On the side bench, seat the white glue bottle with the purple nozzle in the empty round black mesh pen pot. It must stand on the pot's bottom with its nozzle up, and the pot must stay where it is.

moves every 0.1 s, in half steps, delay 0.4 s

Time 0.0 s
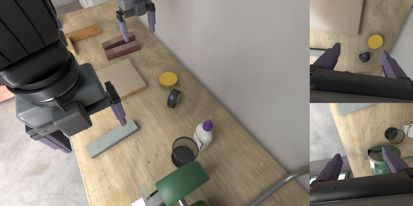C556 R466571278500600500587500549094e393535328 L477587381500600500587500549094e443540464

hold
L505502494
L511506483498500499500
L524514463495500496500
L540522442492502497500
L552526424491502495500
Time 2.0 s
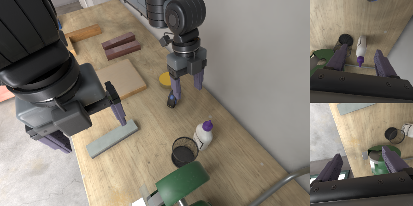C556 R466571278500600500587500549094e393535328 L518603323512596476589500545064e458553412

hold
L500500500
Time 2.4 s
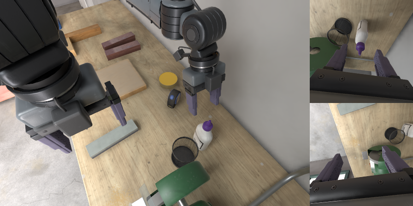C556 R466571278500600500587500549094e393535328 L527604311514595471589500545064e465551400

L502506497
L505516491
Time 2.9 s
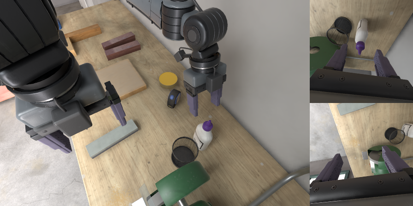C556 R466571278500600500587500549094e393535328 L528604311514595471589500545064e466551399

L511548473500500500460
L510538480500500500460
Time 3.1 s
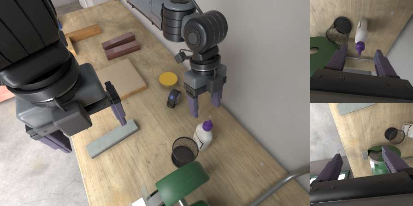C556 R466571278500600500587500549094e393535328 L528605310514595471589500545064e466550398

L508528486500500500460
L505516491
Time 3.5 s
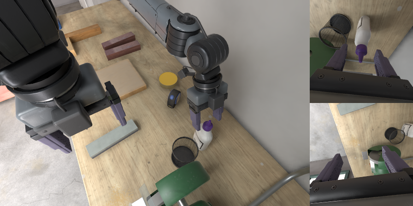C556 R466571278500600500587500549094e393535328 L531616304514595471590500544064e470548392

hold
hold
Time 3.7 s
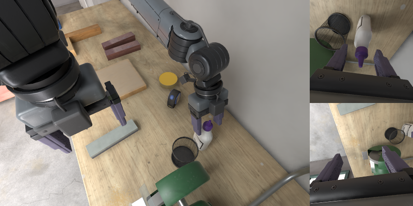C556 R466571278500600500587500549094e393535328 L532619302514595471590500544057e472547390

L500500500500500500494
hold
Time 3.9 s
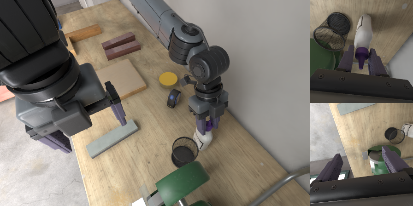C556 R466571278500600500587500549094e393535328 L532620302514595471590500544029e472547389

hold
L500486500
L500468500
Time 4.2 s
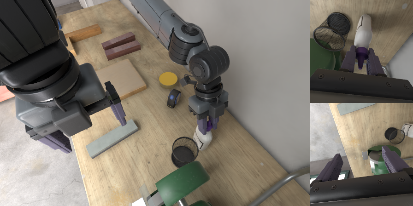C556 R466571278500600500587500549094e393535328 L532620302514595471590500544028e472547389

L501440498
L500416500
L498402499
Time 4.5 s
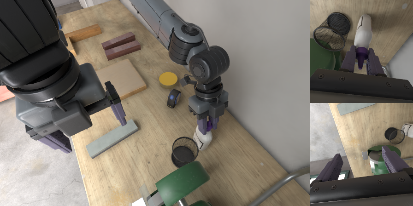C556 R466571278500600500587500549094e393535328 L532620302514595471590500544028e472547389

L492402494500502500500
L474420478500508500500
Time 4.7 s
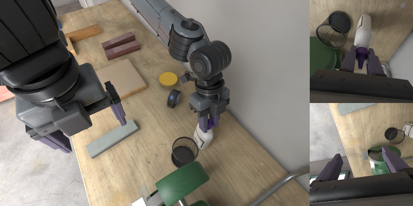C556 R466571278500600500587500549094e393535328 L532615302514595471590500544028e472547390

L454442462500514500500
L438466449500520500500
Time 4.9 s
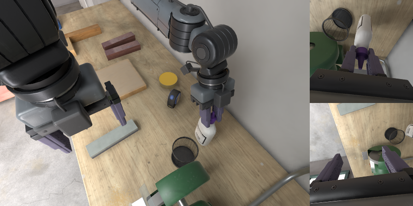C556 R466571278500600500587500549094e393535328 L532605302514595471590500544028e471548391

L435486447498522499500
L446496458500518500500
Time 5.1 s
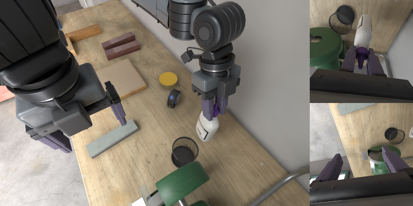C556 R466571278500600500587500549094e393535328 L530595301514595471590500543028e471548392

L464500475500512500500
L487498487
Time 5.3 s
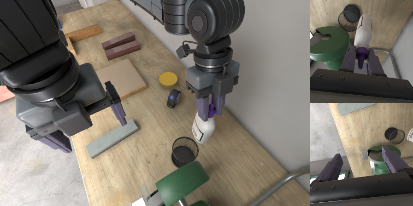C556 R466571278500600500587500549094e393535328 L524590296512595470593500537028e471547390

hold
hold
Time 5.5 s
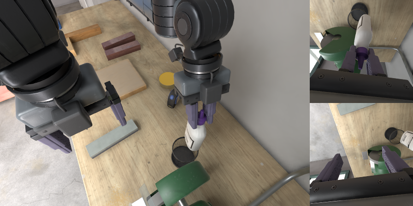C556 R466571278500600500587500549094e393535328 L517589290510594469596500529028e469546388

hold
L498512499499500502500
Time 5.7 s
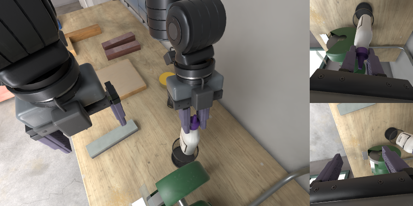C556 R466571278500600500587500549094e393535328 L514589288509594469597499526028e469546386

L500524497
L498532499
L500534500
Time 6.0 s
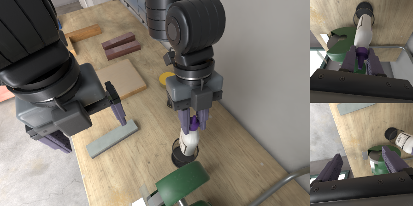C556 R466571278500600500587500549094e393535328 L514589288509594468597500526028e469546386

L500544500
L501554498
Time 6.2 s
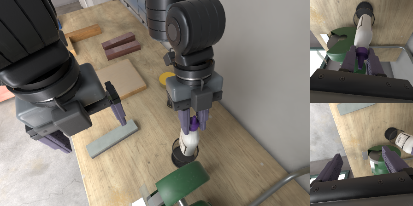C556 R466571278500600500587500549094e393535328 L514590288509594468597500526028e468546386

L500564500
L500568500
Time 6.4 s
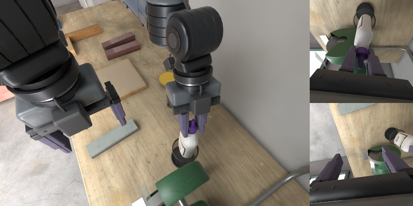C556 R466571278500600500587500549094e393535328 L514593288508594468597500526028e468546386

L500566500
L500556500
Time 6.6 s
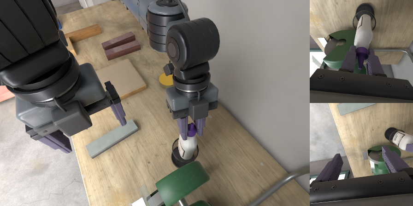C556 R466571278500600500587500549094e393535328 L514598288508594468597500526028e468546386

L502538501
L502522501
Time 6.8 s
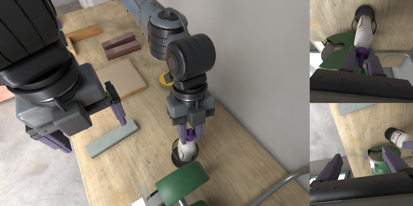C556 R466571278500600500587500549094e393535328 L514605288508594468597500526028e468546385

L500508500
L500502500
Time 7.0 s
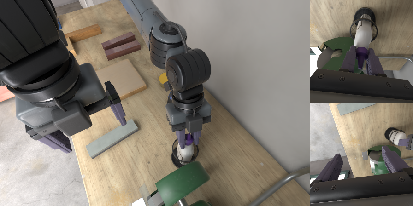C556 R466571278500600500587500549094e393535328 L514613288508594468597500526028e469545385

hold
hold
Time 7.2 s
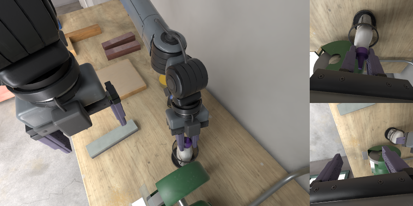C556 R466571278500600500587500549094e393535328 L514618288508594468597500526028e470545384

L500500500500500500536
hold
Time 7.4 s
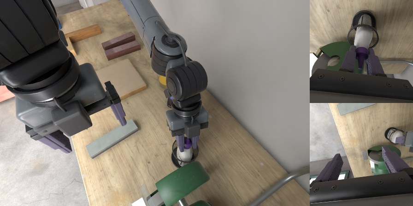C556 R466571278500600500587500549094e393535328 L514619288508594468597500526028e470544384

hold
hold
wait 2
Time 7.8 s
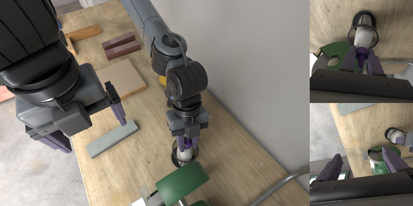C556 R466571278500600500587500549094e393535328 L514619288508594468597500526028e470544383

hold
hold
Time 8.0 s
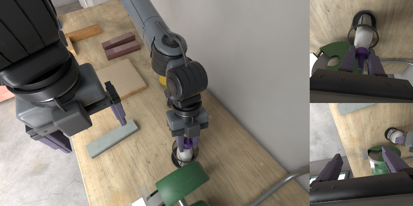C556 R466571278500600500587500549094e393535328 L514619288508594468597500526038e470544383

L499496502
L498486506
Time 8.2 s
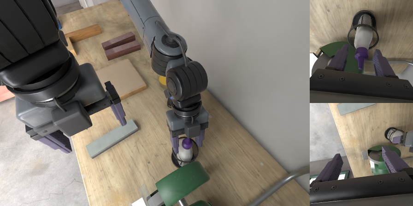C556 R466571278500600500587500549094e393535328 L514619288508594468597500526064e470544383

L496468512
L496446518
L493430525500500500530
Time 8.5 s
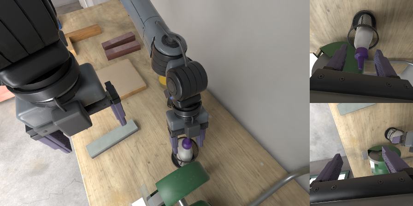C556 R466571278500600500587500549094e393535328 L514619288508594468597500526064e470544383

L492420529
L491420531
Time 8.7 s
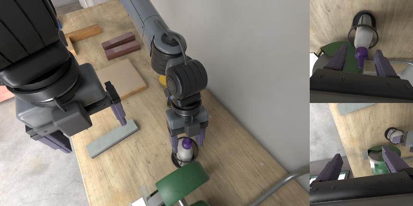C556 R466571278500600500587500549094e393535328 L514618288508594468597500526064e469545384

L492426529
L494440524
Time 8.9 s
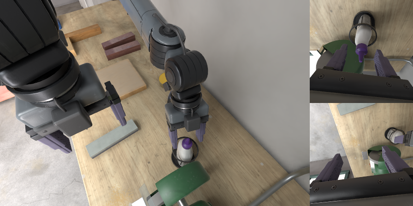C556 R466571278500600500587500549094e393535328 L514612290508594468597500526064e468546387

L496462515
L498480509
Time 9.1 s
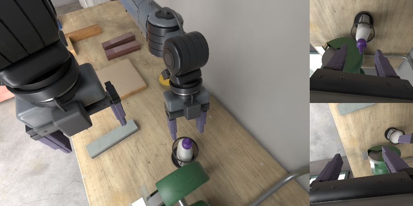C556 R466571278500600500587500549094e393535328 L513603293508594468597500526064e466548391

hold
L500498500
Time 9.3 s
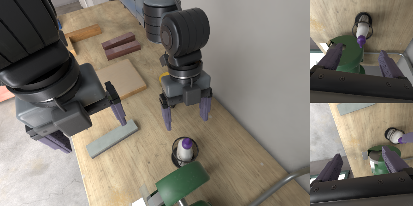C556 R466571278500600500587500549094e393535328 L512595297508594468597500526092e464549394

hold
hold
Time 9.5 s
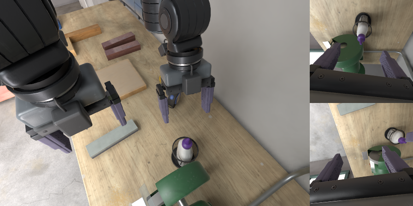C556 R466571278500600500587500549094e393535328 L511590299508594468597500526094e463550395

hold
hold
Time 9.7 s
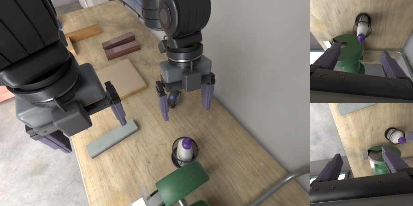C556 R466571278500600500587500549094e393535328 L511589299508594468597500526094e463550395

hold
hold
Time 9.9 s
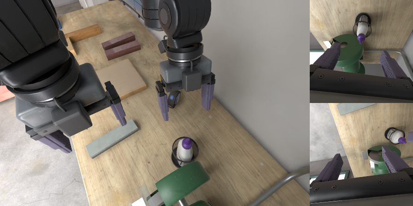C556 R466571278500600500587500549094e393535328 L511589299508594468597500526094e463550395

hold
hold
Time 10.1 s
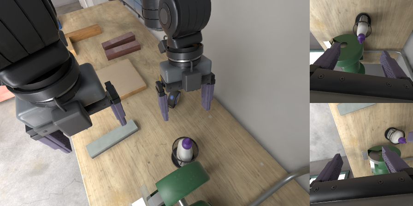C556 R466571278500600500587500549094e393535328 L511589299508594468597500526094e463550395

hold
hold
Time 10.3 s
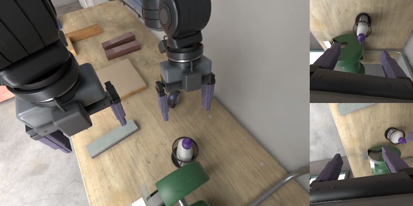C556 R466571278500600500587500549094e393535328 L511589299508594468597500526094e463550395

hold
hold
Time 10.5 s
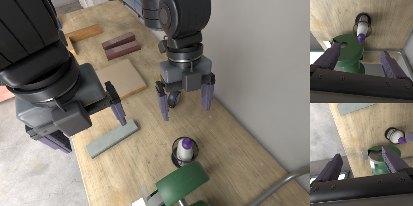C556 R466571278500600500587500549094e393535328 L511589299508594468597500526094e463550395

done
